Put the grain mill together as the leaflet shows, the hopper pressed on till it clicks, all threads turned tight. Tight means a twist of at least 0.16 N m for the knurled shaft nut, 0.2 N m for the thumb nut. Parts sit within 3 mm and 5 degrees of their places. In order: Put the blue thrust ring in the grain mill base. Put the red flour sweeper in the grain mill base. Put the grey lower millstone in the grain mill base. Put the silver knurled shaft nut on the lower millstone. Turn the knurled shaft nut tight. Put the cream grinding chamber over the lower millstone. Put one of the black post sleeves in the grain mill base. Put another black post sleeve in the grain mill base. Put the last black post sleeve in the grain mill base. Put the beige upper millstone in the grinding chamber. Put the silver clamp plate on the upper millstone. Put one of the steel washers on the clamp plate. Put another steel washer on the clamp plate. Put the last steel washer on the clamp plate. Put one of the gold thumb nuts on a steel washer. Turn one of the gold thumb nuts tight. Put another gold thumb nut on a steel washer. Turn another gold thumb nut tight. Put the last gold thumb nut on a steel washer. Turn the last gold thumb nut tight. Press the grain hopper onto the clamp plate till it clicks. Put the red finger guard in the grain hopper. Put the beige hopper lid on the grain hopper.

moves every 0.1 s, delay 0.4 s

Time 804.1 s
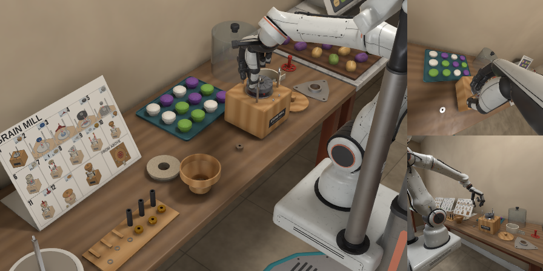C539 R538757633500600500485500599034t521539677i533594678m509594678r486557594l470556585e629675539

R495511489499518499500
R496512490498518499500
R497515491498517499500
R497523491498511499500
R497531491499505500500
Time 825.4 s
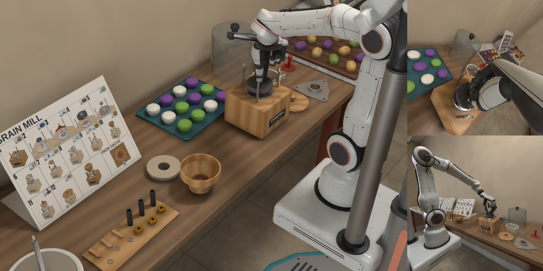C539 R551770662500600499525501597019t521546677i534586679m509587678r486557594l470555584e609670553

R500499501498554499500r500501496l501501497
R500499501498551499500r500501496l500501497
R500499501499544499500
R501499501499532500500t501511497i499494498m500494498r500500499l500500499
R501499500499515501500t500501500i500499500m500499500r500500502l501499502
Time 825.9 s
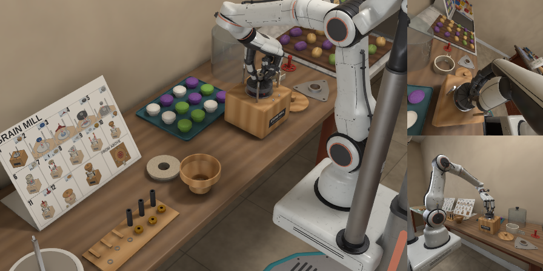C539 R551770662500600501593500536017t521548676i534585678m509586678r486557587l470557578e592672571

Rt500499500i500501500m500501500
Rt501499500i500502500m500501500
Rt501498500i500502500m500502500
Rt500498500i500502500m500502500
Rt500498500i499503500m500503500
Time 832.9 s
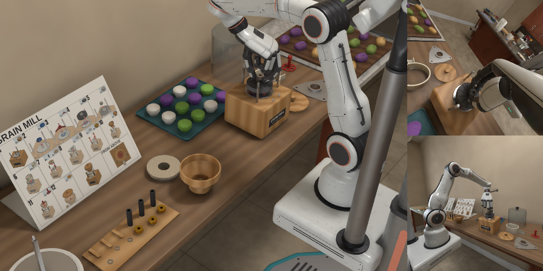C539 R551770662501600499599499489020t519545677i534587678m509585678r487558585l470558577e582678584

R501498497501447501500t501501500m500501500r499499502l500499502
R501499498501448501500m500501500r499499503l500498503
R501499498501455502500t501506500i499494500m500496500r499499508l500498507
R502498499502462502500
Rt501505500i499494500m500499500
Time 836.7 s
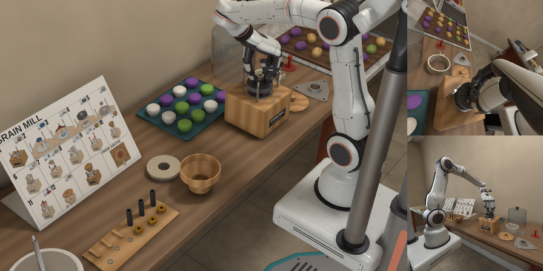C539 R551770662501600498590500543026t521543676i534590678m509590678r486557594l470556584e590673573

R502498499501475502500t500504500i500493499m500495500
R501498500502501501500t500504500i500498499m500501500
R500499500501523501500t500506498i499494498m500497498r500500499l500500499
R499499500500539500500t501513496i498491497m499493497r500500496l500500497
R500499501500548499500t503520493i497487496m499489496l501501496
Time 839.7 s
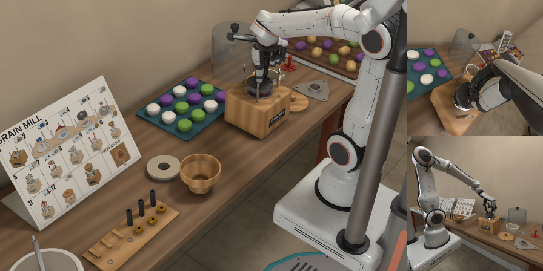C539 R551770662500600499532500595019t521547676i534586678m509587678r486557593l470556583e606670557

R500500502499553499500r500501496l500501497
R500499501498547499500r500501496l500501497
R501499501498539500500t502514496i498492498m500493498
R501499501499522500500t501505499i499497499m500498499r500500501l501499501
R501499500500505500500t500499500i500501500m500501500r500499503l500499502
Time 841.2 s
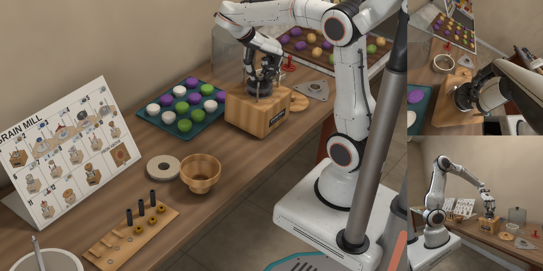C539 R551771662501600498584500554024t521543676i534588678m509589678r486557586l469557577e592672571

R501498499502490501500t500499500i500497499m500499500
R501499500501515501500t500507498i499495498m500497498r500500499l500501499
R500500500500535501500t501515495i498491496m500493496r500500496l500501497
R500499500500546500500t502521493i498488496m499491495l501501496
R499499501500551499500m499491496r500500496l501501496
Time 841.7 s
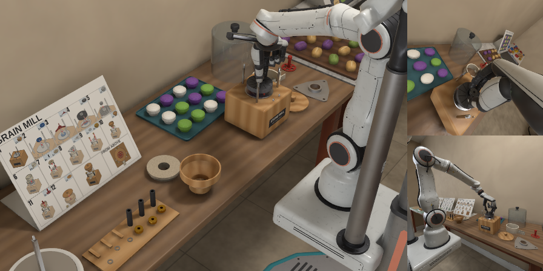C539 R551771662501600499513501599020t521546677i534586679m509587679r486557594l470555584e610670552

R500499501499553499500r500500496l501501496
R500499501499554499500t503519494m500492497r500500496
R501499501498555499500r500501496l500501497
R501499501498549499500r499501496l500501497
R501499501498541499500t503516495i497491497m500493497
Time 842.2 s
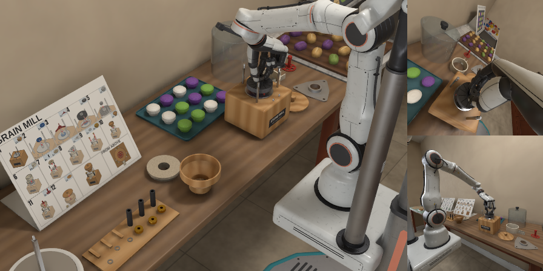C539 R551771662499600500570500572017t521547676i535585678m508585677r486557589l470556580e599671564

R501499500499525500500t501507498i499496499m500497499r500499500l500499500
R501499500t500499500i500501500m500501500r501499503l500499502
Rm500501500
Rt500499500i500502500m500502500l501500501
Rt501499500i500502500m500502500
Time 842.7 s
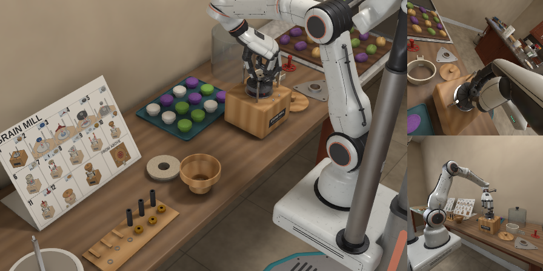C539 R551770662501600500599499488017t520547676i535585678m509585677r486558583l470558575e581679585

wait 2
Ri500501500l500500501
Rt500499500i499502500m500501500r499500503l500499502
Rl499500504
Rr499500503l500500504
Rr500500503l500500502
Rr500500503l500500502
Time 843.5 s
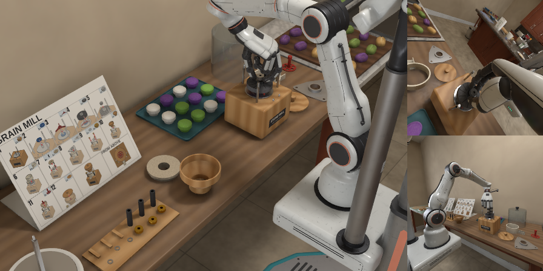C539 R551770662500600499598500480023t521544676i535589678m509589677r487557586l470557577e580680587

R501499499500499500500t501499501r500500503l500500502
R501499499500489500500
R501499499500476500500r500500502l501499501
R501498498500462500500l501499501
R501498498501452501500l501499501
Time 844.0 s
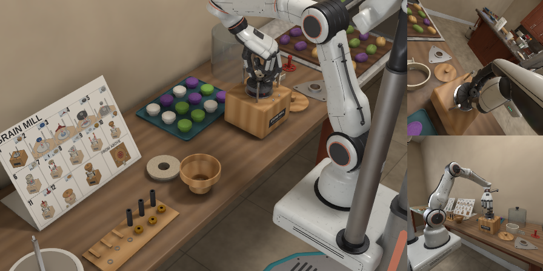C539 R551770662500600499598500480025t521544676i534590678m509590677r486557592l469557582e580680587

R501498498501447501500
R501498498501448501500
R501498498501447501500
R501498498501449501500t500502500i500498500
R501498498502455501500t500506500i500494500m500496501
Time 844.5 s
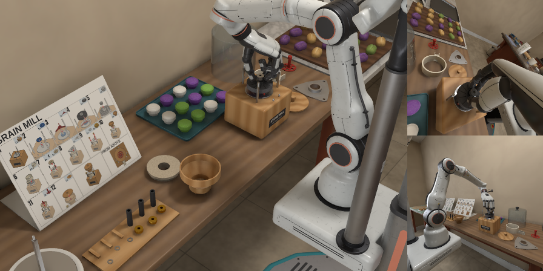C539 R551771662500600499591500541026t521543677i534590678m509590678r486557594l470555584e592672571

R502498499502464502500t500506500i500494500
R502499500502485501500t500506500i500497500m500495500
R501499500501509501500t500505498i499495498m500497498r500501499
R500500500500531501500t500514495i498492497m500495497r500501496l500501497
R500500500500544500500t502521493i498488496m500491496r500500496l501500496
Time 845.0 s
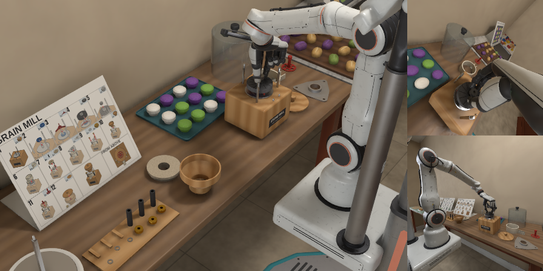C539 R551771662501600498529501596022t522545677i534588679m509589678r486557594l470555584e607670555

R500499501500551499500t502522493m500490496r500500496l501501496
R500499501499553499500i498488496r500500496l501501496
R500499501499554499500t503521493r500500496
R500499501498554499500r500501496l500501497
R501499501498550499500r500501496l500501497
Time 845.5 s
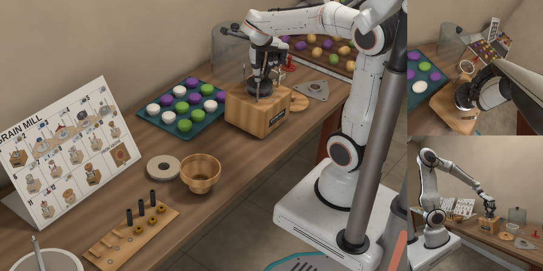C539 R551770662499600500559500581017t521548676i534586678m509586678r486557590l470556581e600670563

R501499501498543499500m499491496
R501499500499530499500t502510497i499495498m500496498r500500499l501500500
Rt500499500i500501500m501500500r500499502l500499502
R501499499499493501500t500499500m500501500
R501499499499478501500t500499500i500502500m500502500
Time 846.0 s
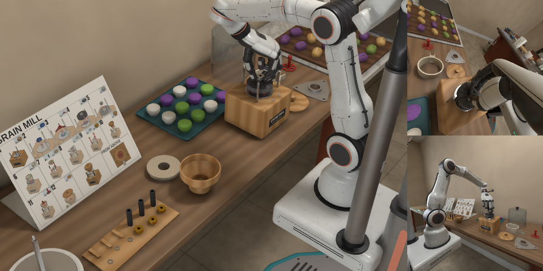C539 R551770662500600500600500497016t521548676i535585678m509586678r486558584l470558576e582678585

R501499499500464500500t500499500i500502500m500502500
R501499499500454500500t500497500i500503500m500503500
R501499498500448501500
R501498498501446501500m500501500r500500501
R501498498501446501500i499501500r500500503l501500502
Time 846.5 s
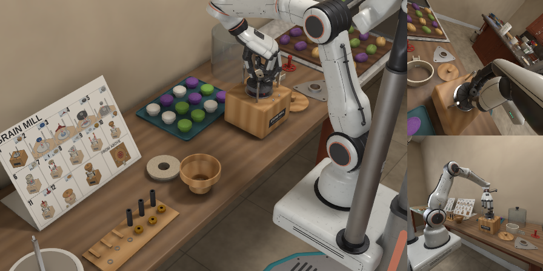C539 R551771662500600499600500501021t521545677i535588678m509588678r487557586l469557577e584676581

R501498498501448501500i499500500l501498504
R501499498502454502500t500506500i499494500m500495500r499500507l500499507
R501498499502462502500l500499505
Ri500494500m500495500
R501499500501505501500t500503499i499497499m500498499
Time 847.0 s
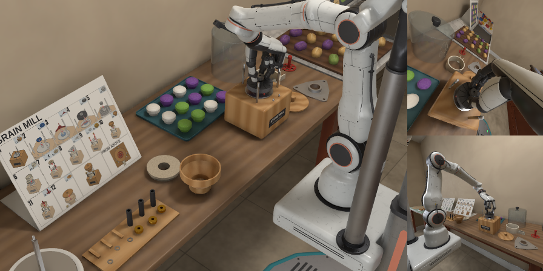C539 R551771662501600498555501584026t521543677i534591678m509591678r487557588l470557579e604670559

R500499500501527501500t501512496i499493497m499495497r500501497l501501497
R500499500500541500500t502519493i498490496m499491495r500500496
R500499500500549499500t503521493i498489496m499490496r500500496l501501496
R500499501499553499500r500500496l501501496
R500499501499554499500r500500496
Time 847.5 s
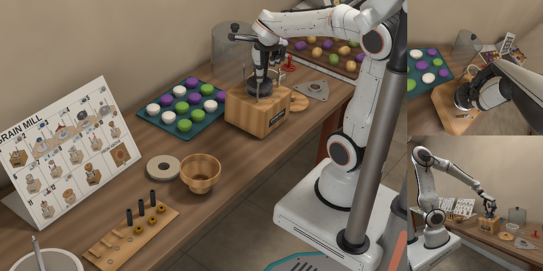C539 R551771662501600499520501598019t521546677i534586679m509587679r486557594l470555585e609670553

R500499501499554499500r500501496l500501497
R500499501498550499500r500501496l500501497
R501499501498544499500
R501499501499532500500t501511497i499494498m500495498r500500499
R501499500499515500500t500501500i500499500m500499500r500500502l500499502
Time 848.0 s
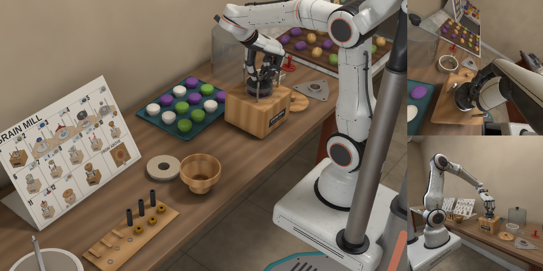C539 R551771662500600501593500536016t521548676i534586678m508586677r486557587l470557578e587674576

R501498500499497500500t500499500i500501500m500501500
R501499499499481501500t501499500i500502500m500501500
R501499499500467501500t500499500i500502500m500502500
R501499499500456500500t500498500i500502500m500502500
R501499498500448500500m500502500
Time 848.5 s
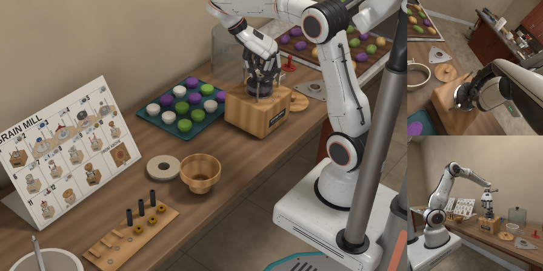C539 R551771662501600500598499480019t521546677i534586678m508587678r486557585l469557577e581679587

R501498498501446501500t500499499
R501498498501447502500i500501500r500500502l501500501
R501498498501448501500
R501499498502452501500t500503501i499495500m501495500r500500508l501498506
R502498498502461502500i499494500
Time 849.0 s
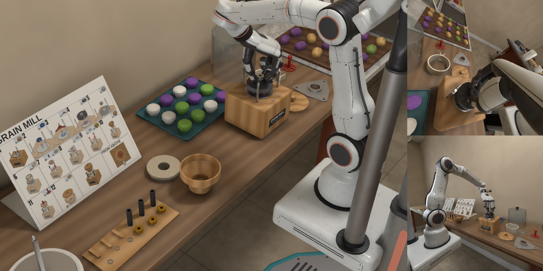C539 R551771662501600498585500552024t521544677i534589678m508589678r486558586l469557578e594672569

R502498499501476502500t500503501i499494500m500495500l500499504
R501499500501500501500t500502500i500499500m500501500
R500499499501523501500t500507498i499494498m500496498r500500499
R499500499500539500500t501515495i498491496m500492496r500500496l501501497
R499500501500549499500t503521493i498487496m499488495l501501496
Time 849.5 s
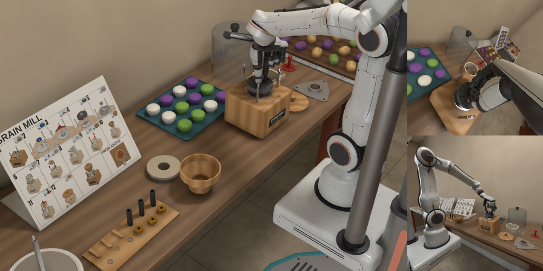C539 R551771662501600499521501598020t521545677i534587679m509587679r486557593l470555583e609670554

R499499501500552499500r500500496
R500499501499554499500r499500496l501501496
R500499501499554499500r499500496
R500499501499552499500r500501496l500501497
R500499501499546500500r500501496l500501497
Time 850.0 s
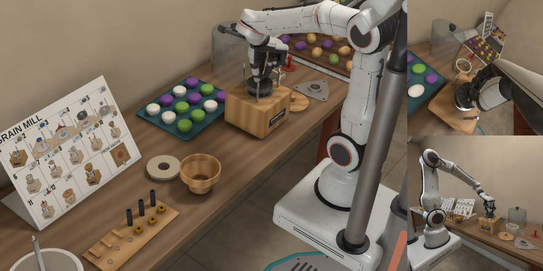C539 R551771662500600500561500580017t521547676i534585678m509586678r486558591l470556582e601670562

R500499501498536500500t502513496i498493497m500494497r500500498l500500498
R501499501498519500500t501503499i500498499m500498499r500499501l501499501
R501499500499505500500t500499500i500501500m500501500r500499503l501500502
Rt500498500i500501500m500501500l501500502
Ri500502500m500502500
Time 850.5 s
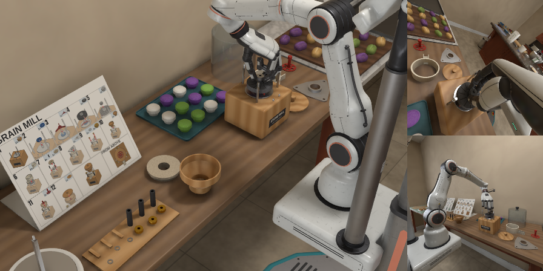C539 R551770662500600501600500496016t521548676i535585679m508585678r486558585l470558577e582677583

Rt500498500i500502500m500502500
Rt501497500i500503500m500503500
Rt501498500
Ri499502500m500501500r500500503l500499502
Rl500498504
Rr500501504
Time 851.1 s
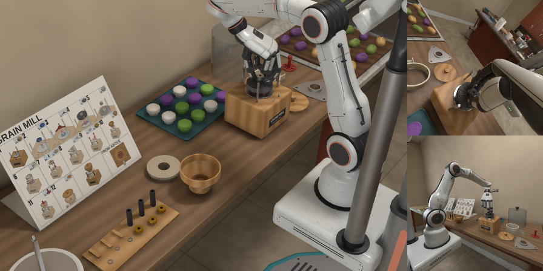C539 R551770662501600499598499480023t520544676i535588679m509589678r486557587l470557578e580680587

Rr500500503l500500502
Rr500500503l500500503
hold
R501499500500496500500
R501499500500484500500
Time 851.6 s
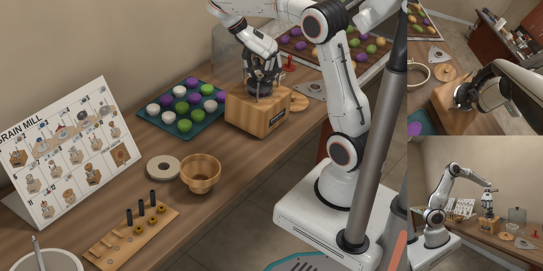C539 R551770662501600499598499480026t521543676i534591679m509590678r486557591l470555582e580680587

R501499499500470501500i500499499
R501499498501458501500
R501498498501449501500
R501498497501447501500
R501498498501447501500
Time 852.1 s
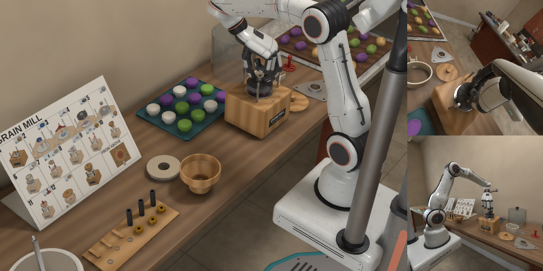C539 R551771663501600499600499496026t521543676i534591679m509590678r486557593l469555584e583677583

R501498498501448501500
R501498498501450501500t500503500i500498500m500496499
R501498498502458501500t500504500i500496500m500495499
R501498499502470502500t500504500m500495500
R501499500502495502500t500504500i500496500m500501500
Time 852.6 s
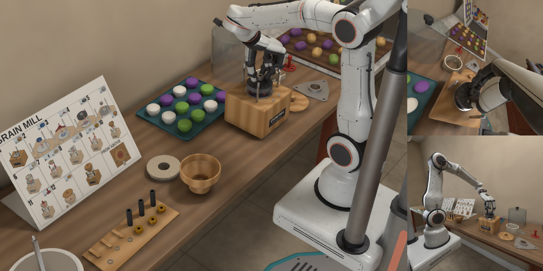C539 R551771662501600498562501579026t521543676i534590678m509590678r486557593l469555584e602670561

R500499500501519501500t500501500i499500500m501500500
R499500500500537500500t501508498i499497499m500496498r499500498l501500498
R500500500500547499500t502516495i498493497m500491496r500500496l501501496
R500500501500552499500t503520493i498490496m499489495r500500496
R500500501499553499500i498490497r500500496l501501496
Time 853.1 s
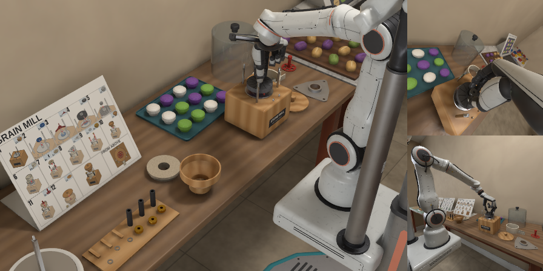C539 R551771662500600499521501598020t521546677i534587678m509588678r486557593l469555584e608670554

R500499501499554499500t502520494r500500496l501501497
R500499501499553499500t502519494m500490497r500501496l501501497
R501500501498547499500r500501496l500501497
R501500501498538500500t501514496i499492498m500493498
R501499501499522500500t500505499i500498500m500498499r500500501l500500501
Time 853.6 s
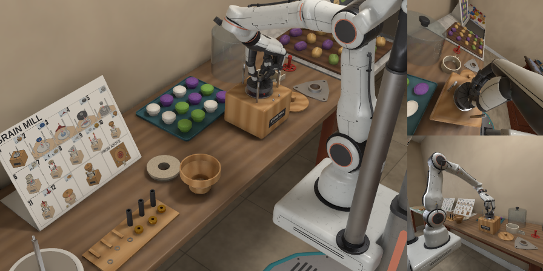C539 R551770662500600500590500544017t522548676i533586678m508586677r486557588l470557579e589673574

R501499500499505500500t500499500i500501500m500501499
R501500500499487500500t501499500i500502500m500501499r500499502
R501500499500473500500t501499499i500502499m500502499
R501499498500460501500t500499500i500502500
R501498498500451501500i500501500
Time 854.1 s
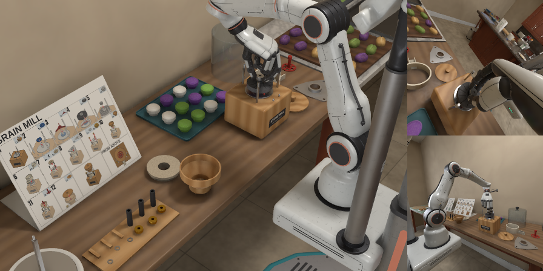C539 R551770662501600500598499480019t521547676i534587678m509587678r486558585l470558577e580680587

R501498498501446501500
R501498498501446501500
R501498498501449501500m500499500
R502499498501450501500t500502500i500498500m500500501r499500508l500498507
R502499498502456502500t500505500i500496500m500497501
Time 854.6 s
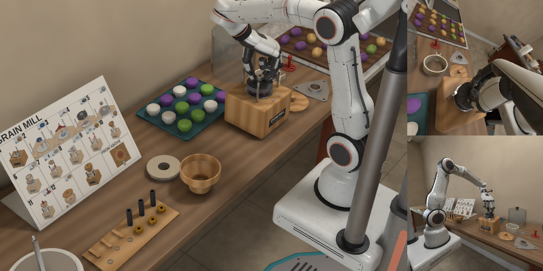C539 R551771662501600498589500545024t521544676i534589678m509589677r487557586l470558578e593672570

R501498499502466502500i500496500m500496501
R501498500501490501500t500501500i500499500m501500500
R500498500501515501500t500507498i499497499m500497498r500501498l501500499
R500499500501534501500t501515495i498493497m500494496r500500496l501501496
R500499501500546500500t502521493i498490497m499490496r500500496
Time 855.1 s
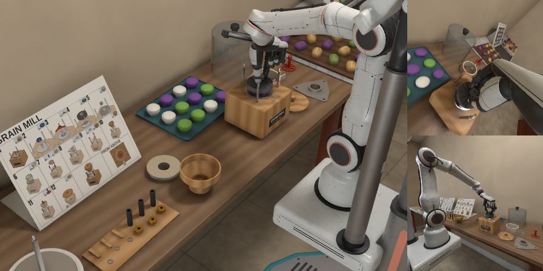C539 R551771662501600499520501598020t522546677i534588678m509588678r486557594l469555584e609670552

R499499502499552499500r500500496l501501496
R500499502499553499500i498490497r500500496l501501497
R500499501499553499500r500501496l501501497
R500499501499554499500t503520494r500501496l500501497
R501499501498549499500
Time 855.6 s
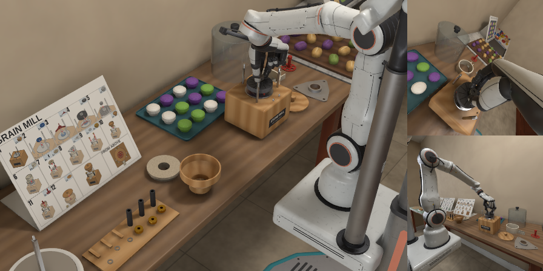C539 R551771662499600500563501578017t521548676i534587678m509587677r486557590l470556581e599671564

R501499501498541499500t503517495i499492497m500492497r500501497l500500498
R501499501499525500500t501507498i500496499m500497499r500500499l501500500
Rt500499500i500501500m500501500r500500502l501500501
R501499499499490500500t500499500
R501499499499475500500t500499500i499502500m500502500l500500501
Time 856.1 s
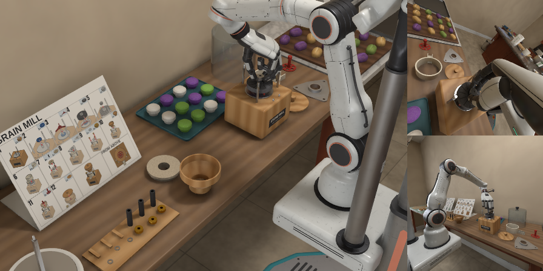C539 R550771662500600500600500494017t521548676i533586678m509587677r486558584l469558576e581679585

R501499499500462500500t500498500i500502500m500502500
R501498499500452501500i500502500
R501498498500447501500i500501500m500500499
R502498497501447501500m500499500
R501499498502447501500t500499500r500500501l501499501
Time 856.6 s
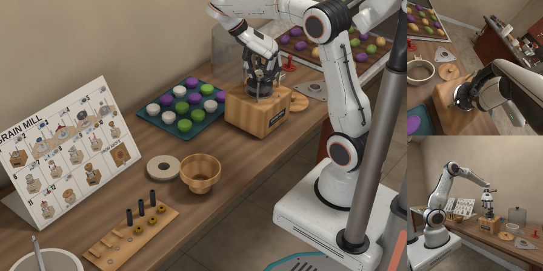C539 R551771662501600499600499504022t521546677i533589678m509589678r486558586l469558577e584676580

R501498498502450502500t501501500i500499500m500500501r500499508l501498507
R501498498501456502500t501505500i500495500m500495500
R502498499501464501500l500499505
R502499500502485501500t500501500i500495500m500500499
R501499500501510501500t500506498i500498499m500497498
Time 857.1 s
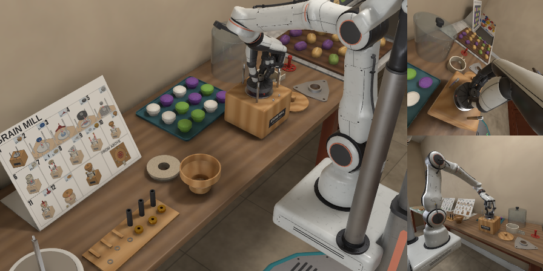C539 R551771662501600498560501580024t521544677i533590678m509589678r486558586l469558578e600670563

R500499500500531501500t500514496i499494498m500494498r500500496l501501497
R500500500500544500500t502520494i498491497m500490497l501501496
R500499501500551499500t502521493i498490496m500490496r500500496
R499499501499553499500t502522493i498489496m500490496r500500496l501501496
R500499501499554499500r500500496
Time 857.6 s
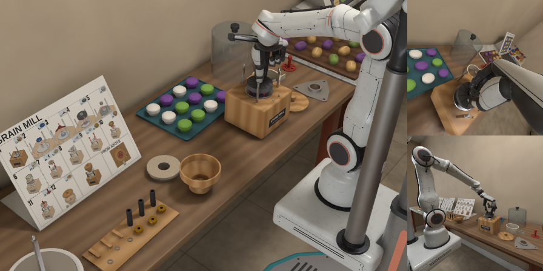C539 R551771662501600499521501598020t522546677i534587679m509588678r486557594l470556585e609670553

R500499501499554499500i498490497r500501496l500501497
R500499501499550499500r499501496l500500497
R501499501498544499500t502520493l500500498
R501499501498530500500t501510497i499495498m500495498r500500499
Rt500499500i500500499m500499500r501500502l501500502
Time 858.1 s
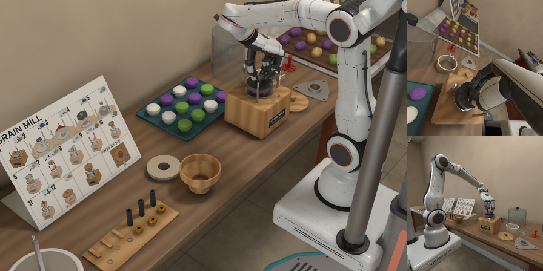C539 R551770662500600501594500533017t521548677i534586678m509586678r486557587l470557578e587674577

Ri500501500m500501500
Rt500498500i500502500m500501500r500500502
Ri500502500m500502499
Rt500498500i500502500m500502500
Ri500502500m500502500
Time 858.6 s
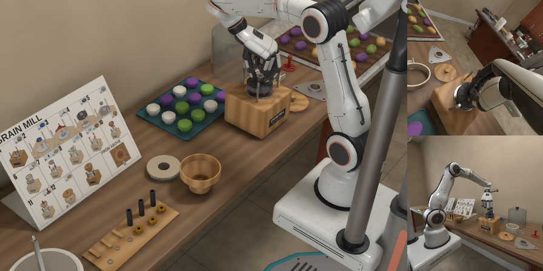C539 R551771662501600500598499479019t521547676i534586678m509587678r487557584l470558576e580680587

Ri500501500m500501500
Rt501499500r500500501l500500501
Rr499500503l500499502
Rl500499502
Rr499500503l500499502
Rr500500503l500500502
Rr500500503l500500502
R501499499500493500500r500500503l500500502
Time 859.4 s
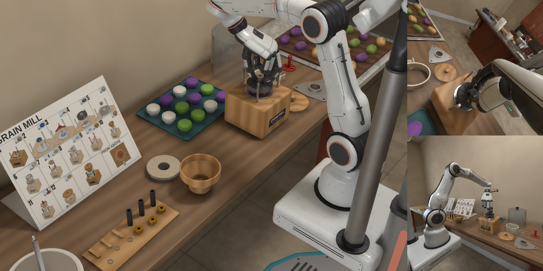C539 R550770662500600499598499480026t521543677i534590678m509590678r487557588l470557579e580680588

R501499499500481500500l501500502
R501499498501469500500
R502499498501460501500r500500501l501499501
R501498498500455501500l500499501
R501498499501453500500
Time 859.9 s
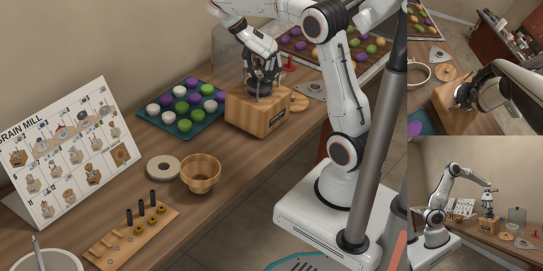C539 R551770662500600499599499484026t521543677i534590678m509590678r486557592l469556582e581679587

R501498498501456501500t500505500i499496500m500495500
R501498498501463501500
R501498499501482501500t500505500i500496500m500495500
R500499499501508500500t500506498i500498499m500497498r500500499
R500500500501529500500t501518494i499492497m499492496r500501496l501501497
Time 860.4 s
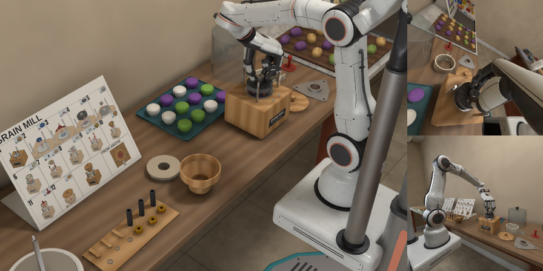C539 R551771662501600498579500561026t521543677i534590678m509590678r486557594l469555584e596671567

R500500501501541500500t503529489i497486495m499487494r500500496l501501496
R500499502500546500500t504530489i497485495m499486494r500500496
R501499502499547499500t505530489i497485495r500500496l501501496
R501499501499544499500m499485494r500500496
R501499500499539500500t510528490i498488496l500500498
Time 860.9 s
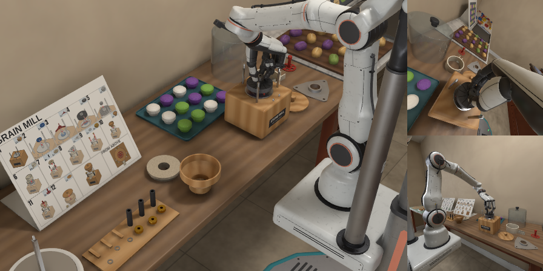C539 R551771662500600500581500558017t521548676i534587678m509586677r486557591l470556583e593672570

R502499500499526500500t507513496i498494498m500493497r500500499
Rt504499501i499500500m501500500r500500502l500500502
R501499500499494500500t504498501i499501500m501502500
R501499500500479501500t504498500i500501500m500503500
R501499500500465501500t503498500i500502500m500503500
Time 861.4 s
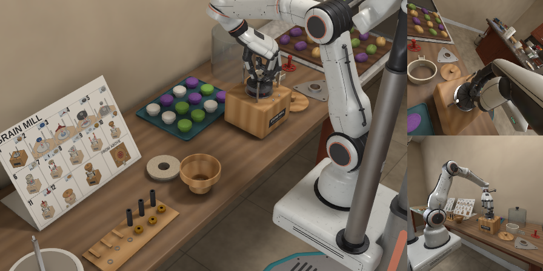C539 R551770662501600500599499484014t513550675i535585677m508585677r486557586l470557578e581679587

R501499499500454500500
R501498498501448500500t501499500
R501498498501446501500i500499500
R501498498501447501500
R502499498501449501500
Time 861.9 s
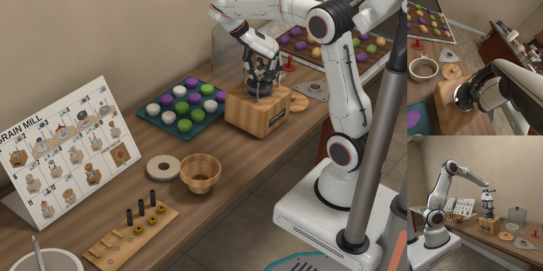C539 R551771663500600499598500518022t516545676i534588677m509589678r486557588l470557580e587675577

R502498498501455502500t500501500
R502498499501461502500
R501498499502474502500
R501498500502489501500
hold
